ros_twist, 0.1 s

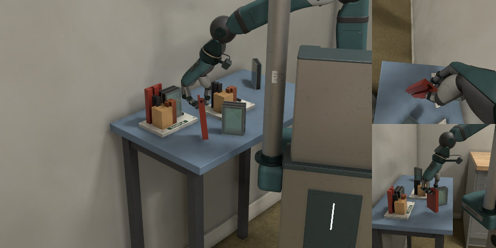R 80 404 133, 19 -17 -97, -22 95 -22, 13, tips 15 32 124, 23 60 126, 6 61 125. Base. Camera -1336 50 781, 86 24 -44, 26 -96 -2

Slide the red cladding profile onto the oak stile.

twist: {linear: {x: -0.003, y: 0.009, z: 0.111}, angular: {x: 0.00, y: 0.00, z: 0.00}}
gripper: {position: 0.000}
thumb: {thumb_x: 0.000, thumb_y: 0.000, thumb_z: 0.000}
index: {index_x: 0.000, index_y: 0.000, index_z: 0.000}
middle: {middle_x: 0.000, middle_y: 0.000, middle_z: 0.000}
cmd_vel: {linear: {x: 0.000, y: 0.000}, angular: {z: 0.00}}
